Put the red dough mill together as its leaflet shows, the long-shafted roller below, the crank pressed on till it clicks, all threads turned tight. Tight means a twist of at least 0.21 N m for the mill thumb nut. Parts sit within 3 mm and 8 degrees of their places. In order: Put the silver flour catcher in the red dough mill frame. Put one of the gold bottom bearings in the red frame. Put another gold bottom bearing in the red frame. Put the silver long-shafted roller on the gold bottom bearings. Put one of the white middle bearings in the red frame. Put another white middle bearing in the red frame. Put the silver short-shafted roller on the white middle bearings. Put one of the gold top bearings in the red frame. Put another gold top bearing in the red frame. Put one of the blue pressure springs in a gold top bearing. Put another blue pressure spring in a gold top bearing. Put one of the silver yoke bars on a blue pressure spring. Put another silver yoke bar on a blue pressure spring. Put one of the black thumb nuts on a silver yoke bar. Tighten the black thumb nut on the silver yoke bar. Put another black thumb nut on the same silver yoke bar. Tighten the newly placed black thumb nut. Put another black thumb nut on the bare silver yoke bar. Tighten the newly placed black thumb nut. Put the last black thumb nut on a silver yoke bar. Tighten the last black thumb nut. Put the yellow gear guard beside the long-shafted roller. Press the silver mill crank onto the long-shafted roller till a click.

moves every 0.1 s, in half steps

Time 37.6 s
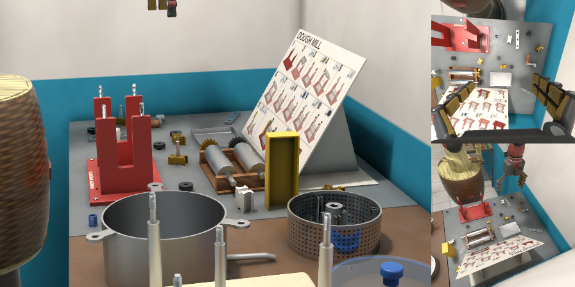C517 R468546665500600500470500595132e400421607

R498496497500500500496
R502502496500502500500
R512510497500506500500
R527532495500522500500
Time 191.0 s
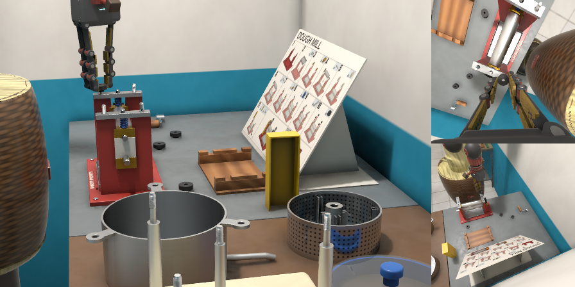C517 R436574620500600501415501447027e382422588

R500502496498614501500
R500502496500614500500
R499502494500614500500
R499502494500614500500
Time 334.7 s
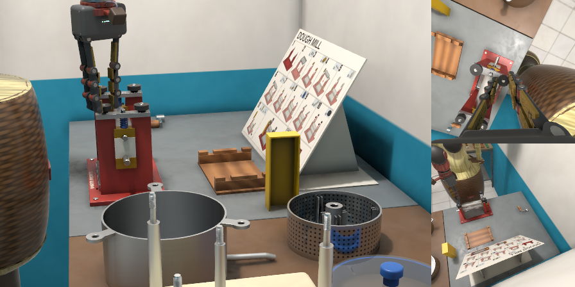C517 R444575578501600500414501450027e384421581

R496498498500614500500
R496498498503614501500
R497498499503614501500
R497498499500614500500
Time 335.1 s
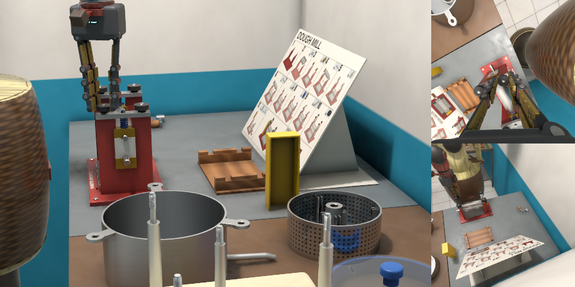C517 R444575577501600501405501531027e383421581

R497498499500612500500
R497496499503612501500
R497496499503614501500
R497496499503614501500
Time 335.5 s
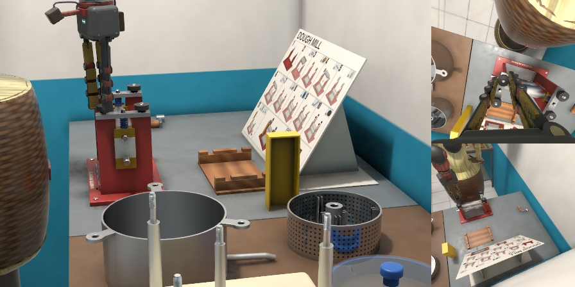C517 R444575577502600500459501591027e383421581

R500496500503612501500
R500496500503612501500
R500496500502614499500
R500496500502614499500
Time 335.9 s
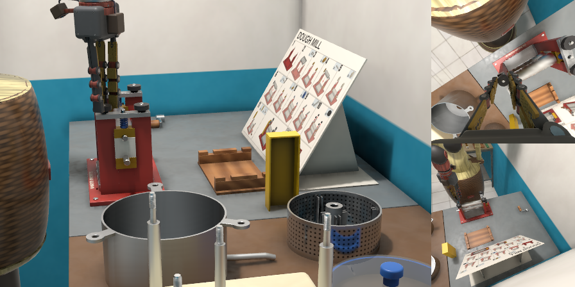C517 R444575577501600499540500592027e384421581

R499496498502614499500
R501496497502612499500
R501496497502612499500
R501496497502614499500
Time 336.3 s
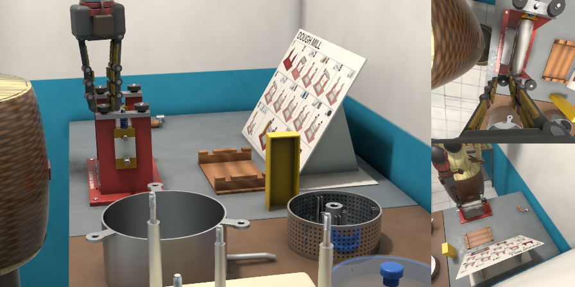C517 R444575578501600500595500532027e384421581

R501496497502614499500
R501496497501612497500
R501496497499612498500
R500496496500614500500
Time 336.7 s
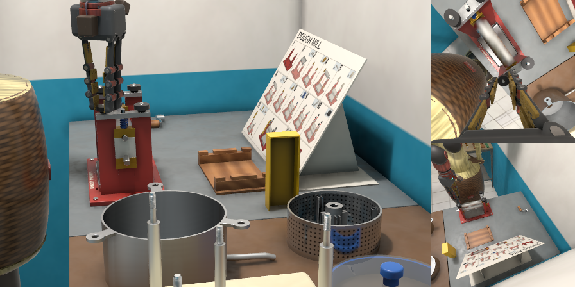C517 R444575578501600500587499451027e384421581

R500496496500614500510
R500496496500612500508
R498496497500604500500
R498496497500566500500
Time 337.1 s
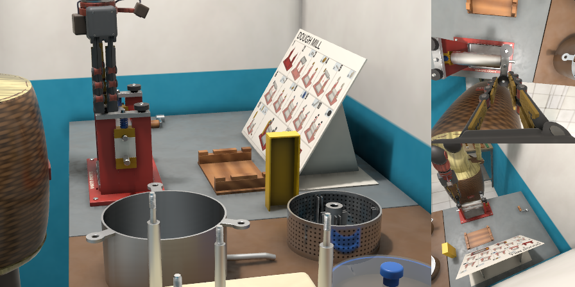C517 R444575578500600500524500403027e384421581

R498496497500526500500
hold
hold
hold
hold
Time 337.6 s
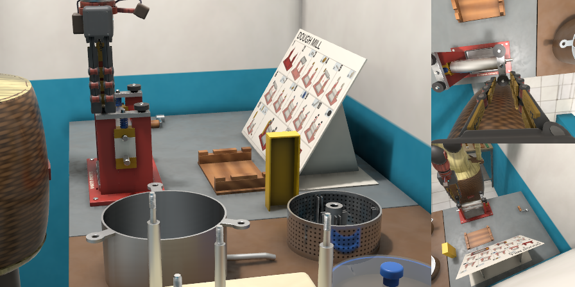C517 R444575577500600500513500401035e384421581

R499498498500452500500
R499496498499406498500
R497496499499388498500
R496498498500388500500
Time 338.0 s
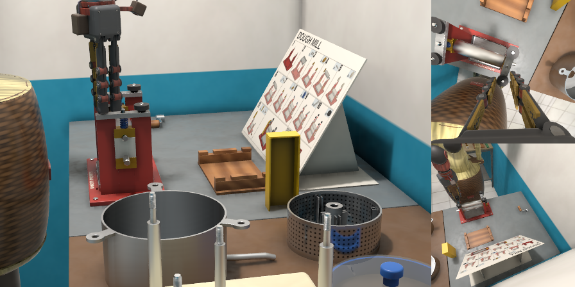C517 R444575577501600499562499422035e384420581

R499498498500388500500
R499498498500388500500
R499496498500388500500
R497498499500388500500
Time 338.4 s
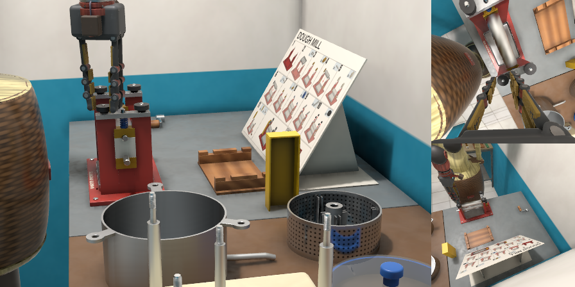C517 R444575577501600500600499493035e384420581

R497498499500386500500
R497498499500386500500
R499496498499388498500
R499496498499388498500
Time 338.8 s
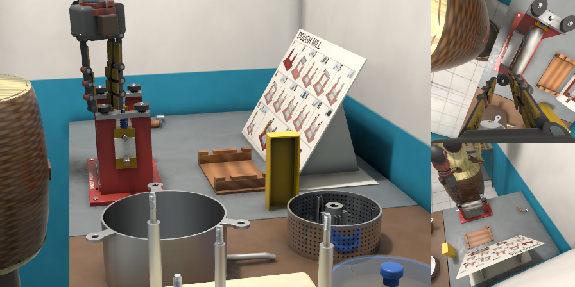C517 R444575578502600500572499570035e383420581

R499498498500388500500
R499498498500388500500
R499498498500386500500
R499498498499386498500
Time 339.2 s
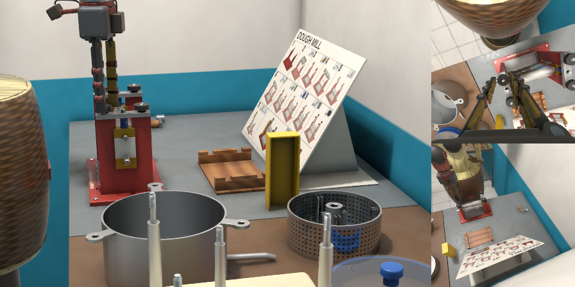C517 R444575577501600501496499600035e384420581

R497498499499388498500
R497496499499388498500
R499496498498386501500
R499498498498386501500
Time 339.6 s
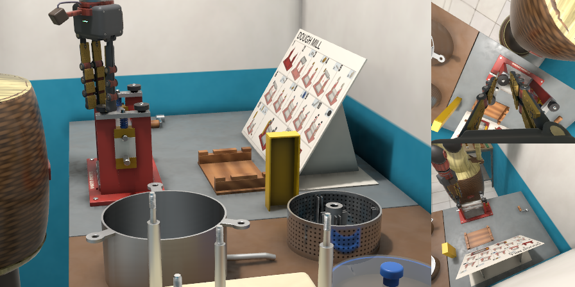C517 R444575577501600501423500564035e384421581

R499498498500388500500
R497498499499388498500
R497498499499388498500
R497498499500388500500
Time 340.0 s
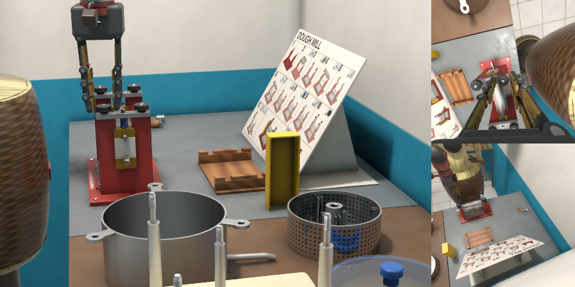C517 R444575578501600500401501486035e384421581

R499498498500388500500
R499498498500386500482
R499496498499386498500
R499496498499396498500
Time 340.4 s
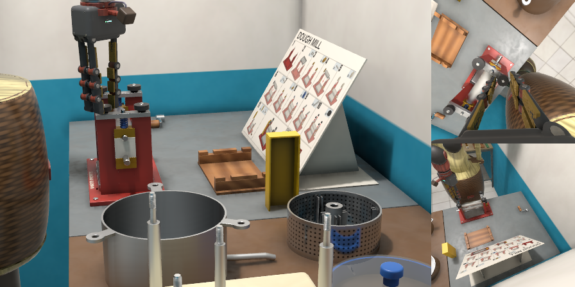C517 R444575577501600500444500417035e384421581

R497498499500434500500
R497498499500484500500
R499498498500542500500
R498498497502588499500
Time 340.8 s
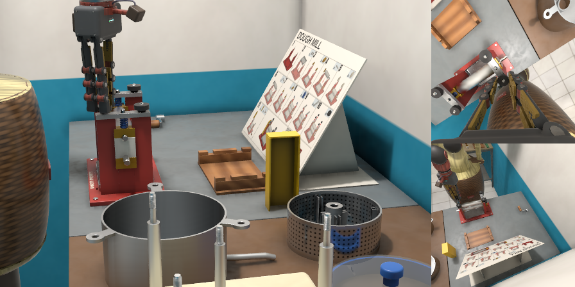C517 R444575578501600500458500409028e384421581

R498496497502610499500
R498496497501614502500
R498496497501614502500
R498496497501614502500
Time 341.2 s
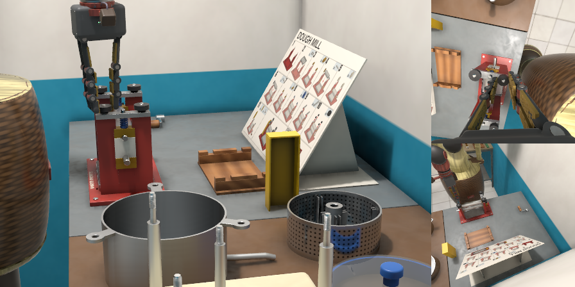C517 R444575578501600501405501469027e384421581

R498496497500614500500
R498496497500614500500
R496496498501612502500
R496496498501612502500
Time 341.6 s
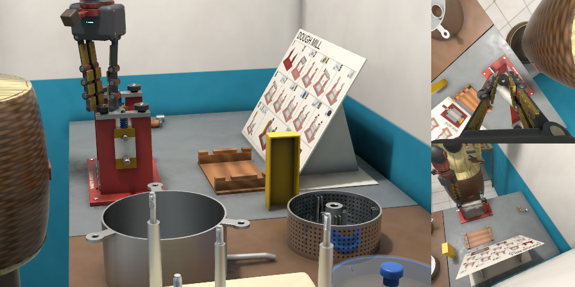C517 R444575577501600500413501550027e384421581

R496496498503614501500
R497496499503614501500
R497496499503612501500
R497496499501612502500
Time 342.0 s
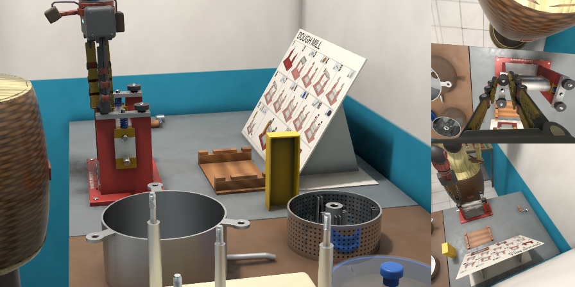C517 R444575577502600500479500598027e383420581

R499496498503612501500
R499496498503614501500
R499496498502614499500
R499496498502612499500
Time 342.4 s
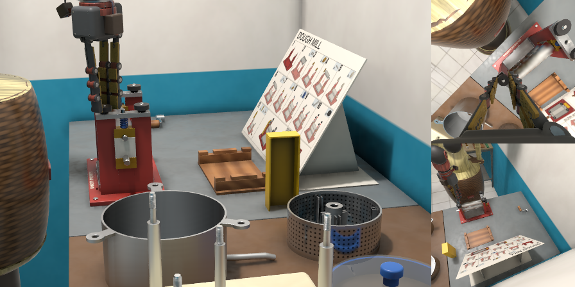C517 R444575577501600500559500581027e384420581

R499496498502612499500
R499496498502614499500
R499496498502614499500
R499496498502612499500
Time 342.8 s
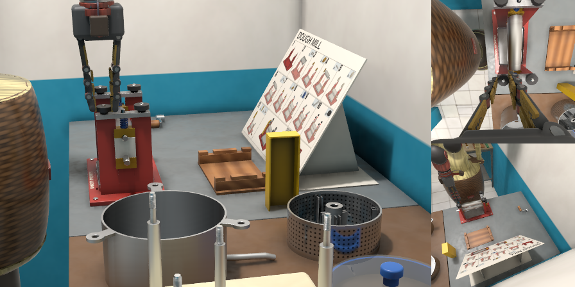C517 R444575577501600500599499511027e384420581

R499496498502612499500
R499496498500614500500
R501496497500614500500
R501496497500612500510
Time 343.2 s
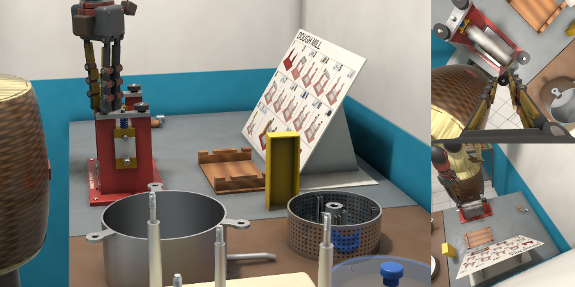C517 R444575578501600500575499434027e384420581

R501494497500612500508
R501494497502604499500
R500494496502566499500
R500494496500526500500
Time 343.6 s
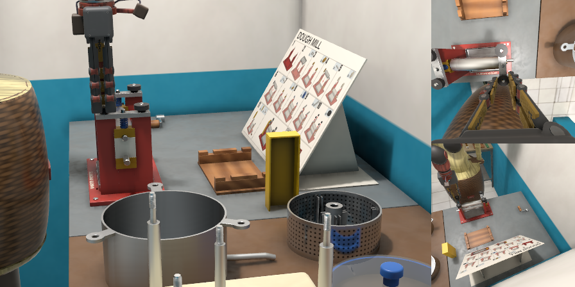C517 R444575578501600500515500401029e384420581

hold
hold
hold
hold
hold
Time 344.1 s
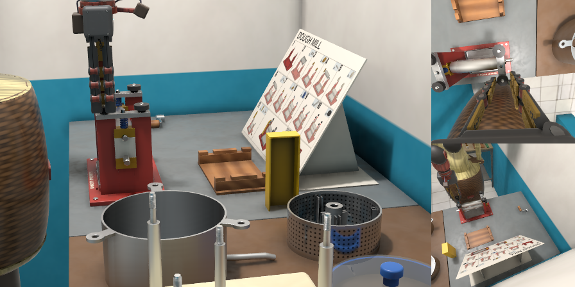C517 R444575577501600500513500401035e384420581

R497498499500456500500
R497498499500412500500
R497498499500396500500
R499498498500394500500
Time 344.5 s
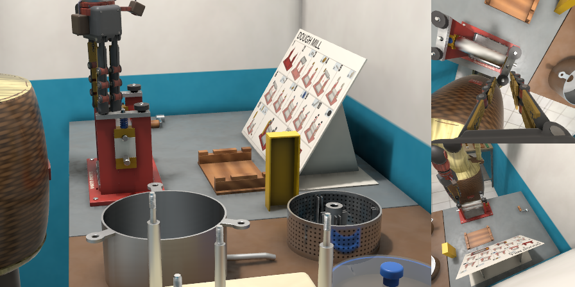C517 R444575577501600500567499426035e384420581

R499498498500394500500
R499498498500394500500
R497498499499394498500
R497496499499394498500
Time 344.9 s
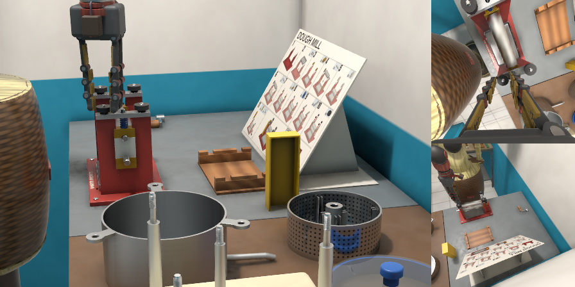C517 R444575577501600499600499495035e384420581

R497496499500394500500
R499496498500396500500
R499498498500396500500
R499498498500394500500
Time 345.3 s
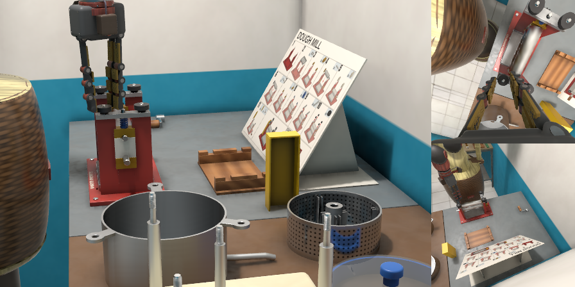C517 R444575577501600500575499567035e384420581

R499498498500394500500
R499498498500394500500
R499498498499394498500
R499498498499394498500
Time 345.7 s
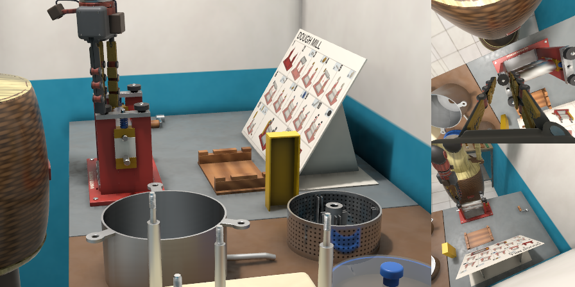C517 R444575577502600500505499600035e384420581

R497496499500394500500
R497496499500394500500
R499498498499394498500
R499498498499394498500
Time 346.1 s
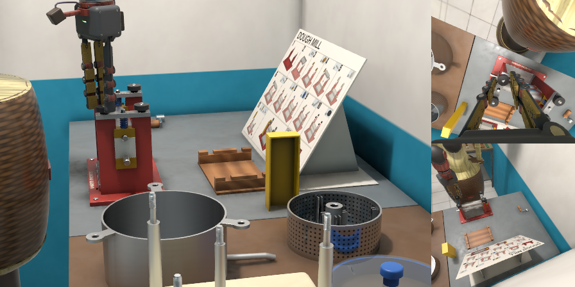C517 R444575577501600501433500574035e384420581

R499498498499396498500
R499496498500396500500
R497498499498394501500
R497498499497394499482
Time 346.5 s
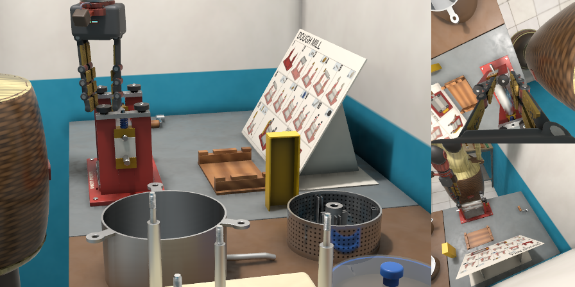C517 R444575577501600500400501506035e384420581

R497498499499394498500
R499496498500402500500
R499496498500438500500
R499498498500484500500
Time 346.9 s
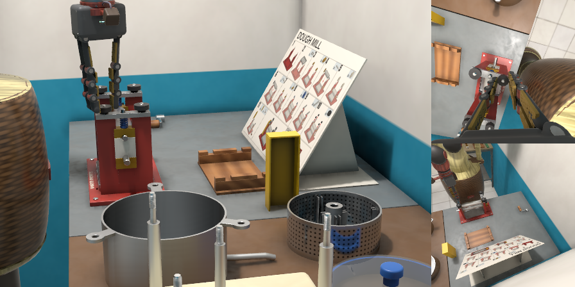C517 R444575577501600500413501452028e384421581

R497498499500540500500
R497498499502582499500
R497498499502602499500
R497498499500604500500
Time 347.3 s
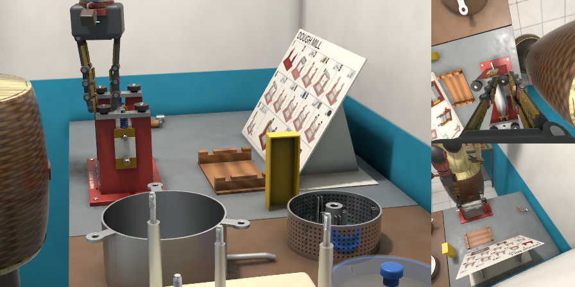C517 R444575577501600500400501509027e384420581

R500498500501604502500
R500498500503604501500
R500498500502604499500
R500498500500606500500
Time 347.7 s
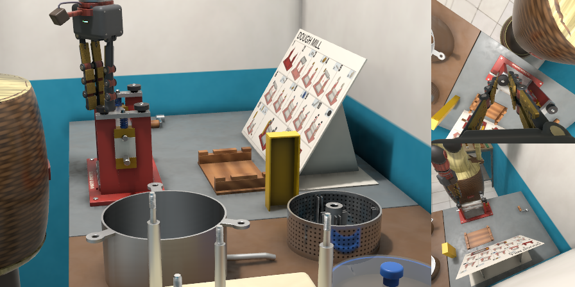C517 R444575577501600500434501575027e384420581

R500498500502606499500
R499498498502604499500
R501498497502604499500
R501498497503604501500
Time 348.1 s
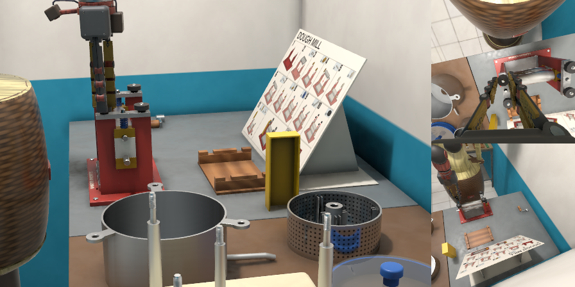C517 R444575578501600500506500600027e384420581

R501498497502606499500
R501496497502606499500
R501496497502604499500
R501496497502606499500
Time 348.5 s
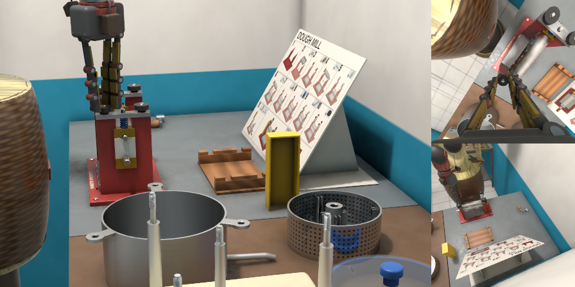C517 R444575578501600500573499569027e384420581

R500498496502608499500
R499498498500610500500
R500496500500608500500
R501496497500600500500
